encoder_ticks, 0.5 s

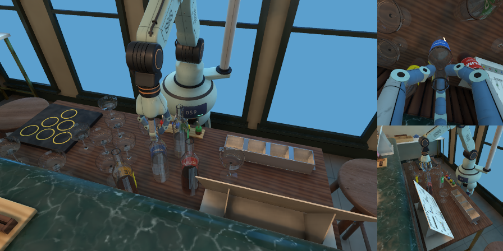R joints 26 20 91 4 61 -77, 454 -221 232, 0 0 -100, 65 76 0, 19, tips 0 -17 146, 15 9 145, -16 10 146. Torso joints 273. Base. Camera 1004 -227 714, -75 16 -64, 21 98 -1
2346,2275,3085,2092,2747,1169,19,0,-17,146,15,9,145,-16,10,146,273,0,0,2048

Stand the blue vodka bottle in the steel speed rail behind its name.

2324,2218,3051,2082,2835,1216,18,0,11,128,-17,-10,119,18,-11,118,274,0,0,2048
